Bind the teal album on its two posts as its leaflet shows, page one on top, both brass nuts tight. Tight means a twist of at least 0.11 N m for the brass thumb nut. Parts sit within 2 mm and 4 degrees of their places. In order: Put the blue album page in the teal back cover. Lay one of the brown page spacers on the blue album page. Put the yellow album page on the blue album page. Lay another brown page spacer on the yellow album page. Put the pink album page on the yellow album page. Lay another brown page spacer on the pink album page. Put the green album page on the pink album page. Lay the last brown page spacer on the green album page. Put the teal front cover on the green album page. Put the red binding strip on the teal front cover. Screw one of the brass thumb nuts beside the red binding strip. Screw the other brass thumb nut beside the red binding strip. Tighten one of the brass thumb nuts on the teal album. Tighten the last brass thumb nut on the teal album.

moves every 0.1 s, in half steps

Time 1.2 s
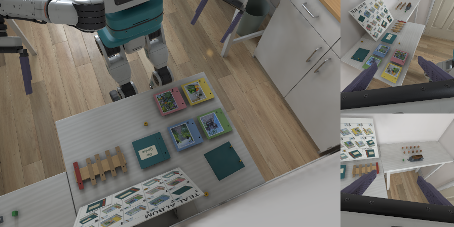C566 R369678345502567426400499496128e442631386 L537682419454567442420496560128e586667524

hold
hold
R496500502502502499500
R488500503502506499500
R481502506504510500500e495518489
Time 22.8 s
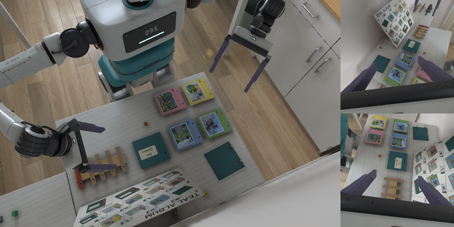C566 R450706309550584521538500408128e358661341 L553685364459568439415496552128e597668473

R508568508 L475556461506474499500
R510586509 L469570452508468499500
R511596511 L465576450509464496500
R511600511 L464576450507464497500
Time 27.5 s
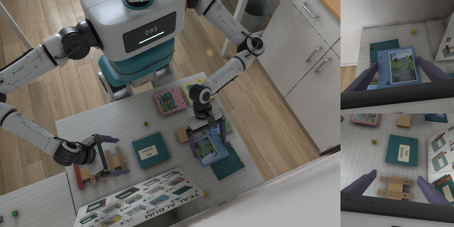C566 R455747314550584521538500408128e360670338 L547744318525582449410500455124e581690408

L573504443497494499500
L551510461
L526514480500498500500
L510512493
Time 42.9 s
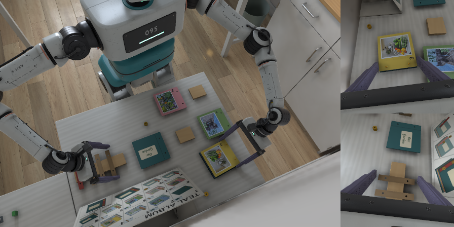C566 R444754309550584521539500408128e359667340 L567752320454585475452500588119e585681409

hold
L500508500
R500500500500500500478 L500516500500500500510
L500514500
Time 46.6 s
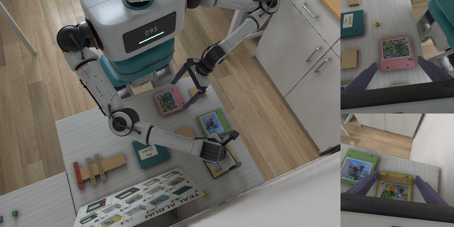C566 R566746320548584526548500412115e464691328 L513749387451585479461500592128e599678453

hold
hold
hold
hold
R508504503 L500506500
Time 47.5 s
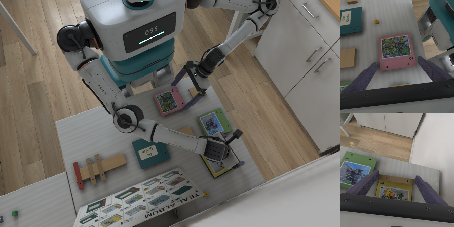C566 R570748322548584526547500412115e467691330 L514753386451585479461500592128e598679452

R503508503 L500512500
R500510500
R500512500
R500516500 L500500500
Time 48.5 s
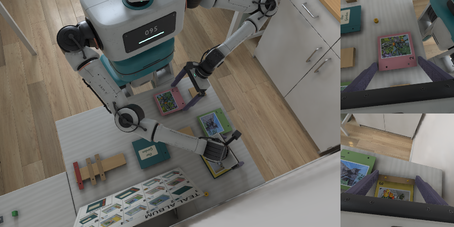C566 R570752322548584525547500412115e468692332 L514754386451585479461500592128e598680452

R500500500
R501502502
R501504502
R500506500
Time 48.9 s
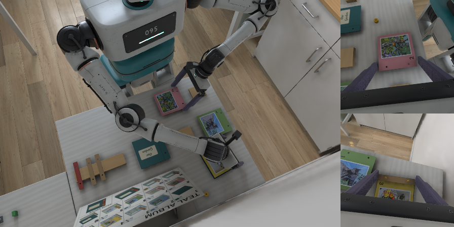C566 R570752322548584526547500412115e468692332 L514754386451585479461500592128e598680452

hold
R500500500
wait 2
R500506500
R500510500500500500510
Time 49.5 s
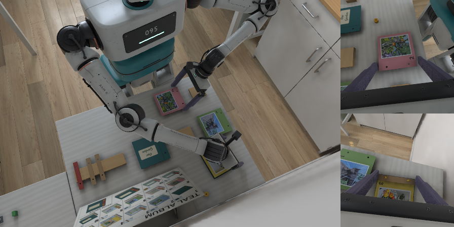C566 R570753322548584526547500412115e468692332 L514754386451585479461500592128e598680452

R500508500500500500508
hold
hold
hold
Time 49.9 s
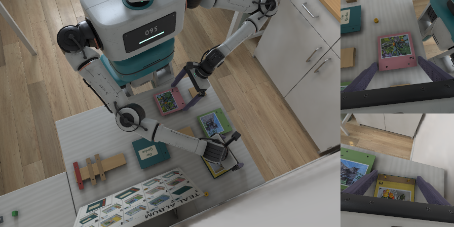C566 R570754322548584526548500412123e469692333 L514754386451585479461500592128e598680452

hold
R500498500
R500488500
R496472500500500500505 L500500500500500500482
R477454501
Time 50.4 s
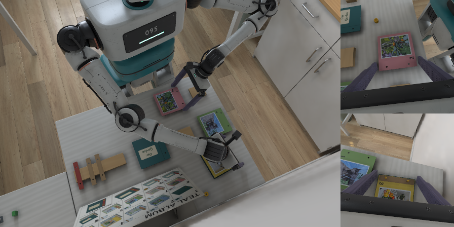C566 R570751322548584526547500412123e468692331 L514754386451585479461500592128e598680452

R449448502
R420464506502502499500
R397484509e390538462
R387496509501502502500
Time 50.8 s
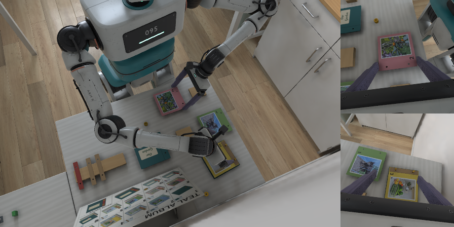C566 R554743323549584525546499411128e449697322 L514754386451585479461500592119e598680452

R387500509
R389502510503500501500
R388502508503500501500 L500498500
R388502507503502501500 L500488500
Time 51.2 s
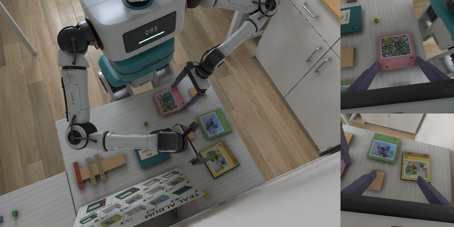C566 R530743325549584524545499411128e424701319 L514754386451585479461500592119e598680452

R387502505 L502472495
R388502502 L516458476
R390502497503500501500 L533454455
R389502491503502501500 L552466432500498500500e506474478
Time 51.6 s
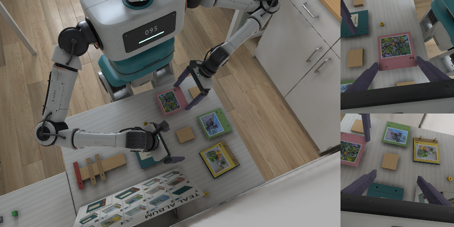C566 R505743325549584523543500410128e399699321 L517746381451585479461500592119e599676451

R388502487500502500500 L562484417500496500500
R390502482 L564496410500496500500
R392500476501502502500 L566500409497496499500
R392500472 L567500408497494499500
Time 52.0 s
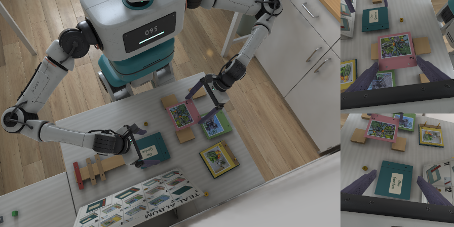C566 R481743321550584522542499409128e376689328 L531744362451585478459500591119e599675442

R393502468503502501500 L566500411
R395502462 L566500411499496498500
R397502462500502500500 L566500411499494498500e486500443
R397502462 L566502411499494498500e482498438
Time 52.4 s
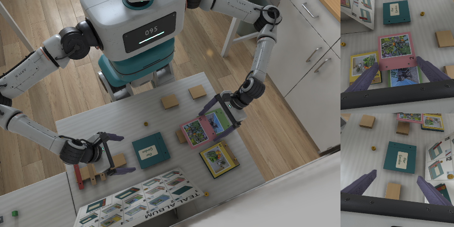C566 R461743315550584522540500409128e361672337 L544744345452585477457499590119e596676430

R397504462500502500500 L566502411497494499500
R404514465 L563502414
R419522469501502502500 L556506426499496498500
R448526479 L539512449
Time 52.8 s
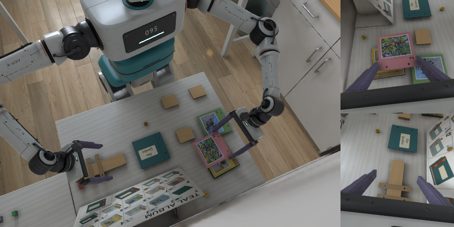C566 R437746306550584521539500408128e357659342 L559744325452584476454499589119e590677415

R475526491 L521516474
R491518499 L509512490
L503504497499498498500
R500500500
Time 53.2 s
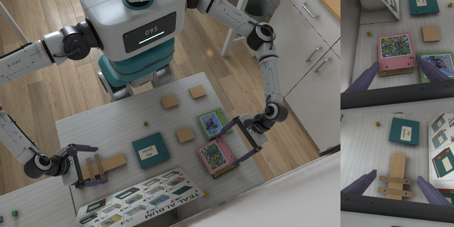C566 R434750305550584521538500408128e357660342 L562746321453585475453500588119e588678412

hold
hold
R500504500 L506502499
R500510500 L510502498
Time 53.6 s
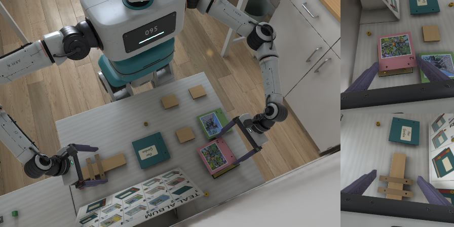C566 R434750305550584521539500408128e357660342 L562747321454585475453500588119e588678412

R500516500 L516504496
R500516500 L521508493498498501500
R500514500 L517508495
R500510500 L512504497
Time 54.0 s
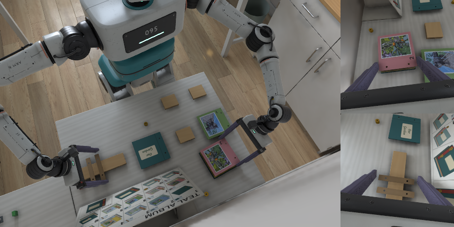C566 R434753305550584521539500408128e357662342 L566748320453585474452500588119e587679411

R500506500 L506504499
L502508499
L502512499
L502512499
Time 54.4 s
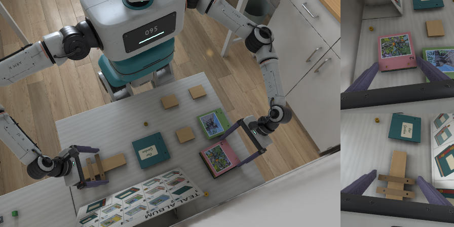C566 R434754305550584521538500408128e357662341 L567750320453585474452501588119e586680410

L500514500
L500516500
L500512500
hold
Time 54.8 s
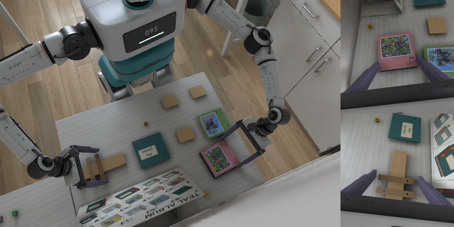C566 R434754305550584521538500408128e357662341 L567753320453585474452501588119e586681410

hold
hold
L500504500
R500500500500500500478 L500508500501500502510
L500508500
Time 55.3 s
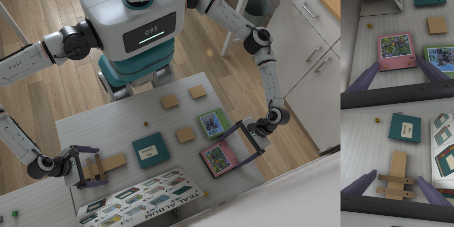C566 R434754305550584521538500408128e357662341 L567753320453585474452501588119e585682410

hold
hold
hold
hold
R500498500 L500498500
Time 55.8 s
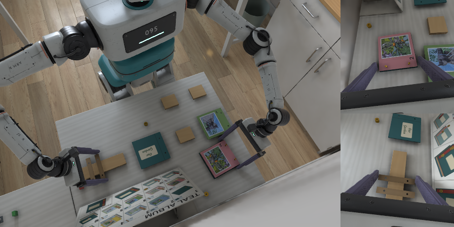C566 R434754305550584521538500408115e357662341 L567754320453584474452500588128e585682409

R500488500 L500486500
R505474502 L500474500500498500500
R524460509 L497464508500490500500
R550454520500498500500 L494460516500480500500
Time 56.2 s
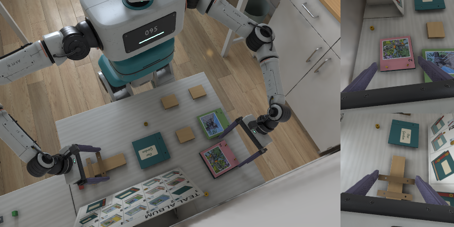C566 R437747306550584521539500408115e357660342 L566748321455584472447500585128e587680412

R575468529 L492468521500472500500
R593486534499498498500 L491480524500466500500
R600496536501498497500 L489488524498464501500
R601498537 L487492525498464501500
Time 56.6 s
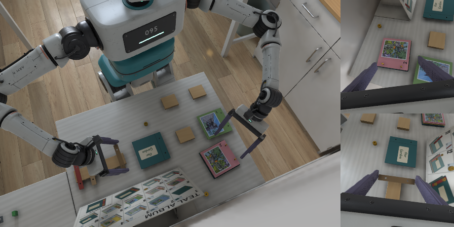C566 R458744314550584522540501408115e360670338 L564744326464584460427502569128e594676425

R600498536500498500500 L488498527499466503500e518480547
R601500533 L489498526499466503500
R602500530499498498500 L489498526501464502500
R604500525499496498500e581562461 L490500528501464502500
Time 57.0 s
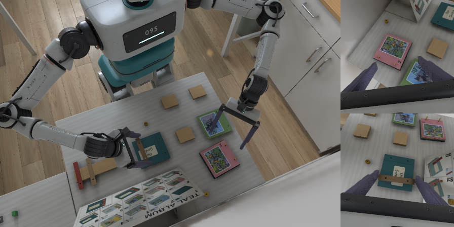C566 R480744321550584523542500409115e373688330 L562743332475584451412501547128e598672435

R604500521 L490500528498464501500
R605500516 L490502528498464501500
R606500514500498500500 L490502528501464502500
R606500509 L490502528501464502500
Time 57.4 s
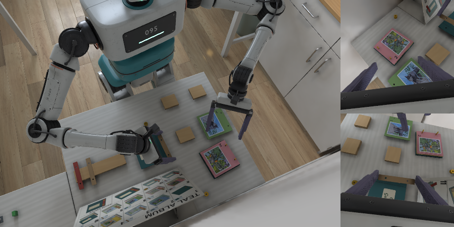C566 R503744324549584525544501410115e395699322 L560743338489583445402501521128e599671440

R606500503497498499500 L490502528498464501500
R606498498 L492502527498464501500
R606498494499498498500 L493504529501464502500
R605500492 L491506530501464502500
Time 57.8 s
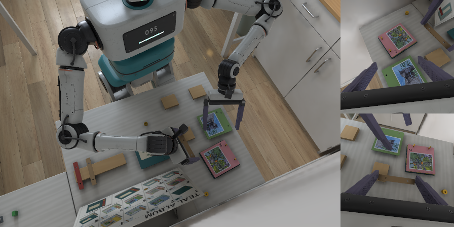C566 R527744324548584525546501411115e419702319 L558744344504583444400501494128e599674442

R605500490 L491508530498464501500e494516485
R606500488497500499500 L491508530498464501500
R606500488497498499500 L492512527500468500500
R604500488 L492516523500472500500
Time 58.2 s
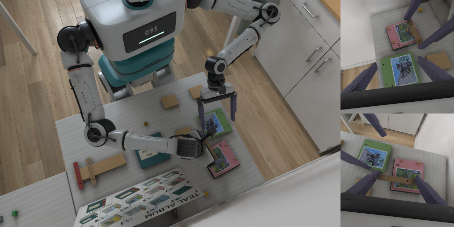C566 R547744322547584526547501412115e443699321 L556746350517582445404500471128e597679439

R597502489499500498500 L494520516500480500500
R585504490 L496518510500490500500
R557510491 L500512504500496500500
R530516494
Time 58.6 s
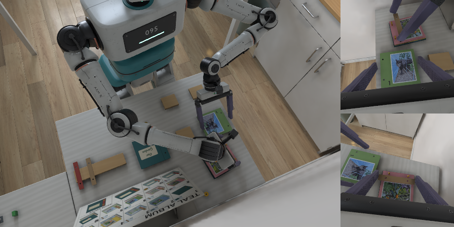C566 R565745321547584526547501412115e462692327 L555749352522582447408500461128e596682437

R512512493
R503504497499500498500
hold
hold
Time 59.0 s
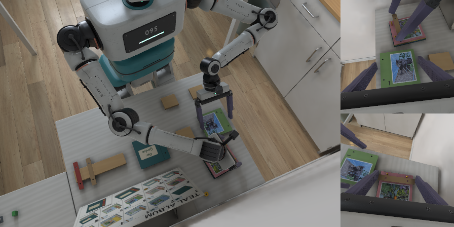C566 R566747320548584525547500412115e463692328 L555749352522582447408500461128e596682437

R508502503 L500506500
R514504507 L498512501
R519506509 L498518501
R517506508 L500518500
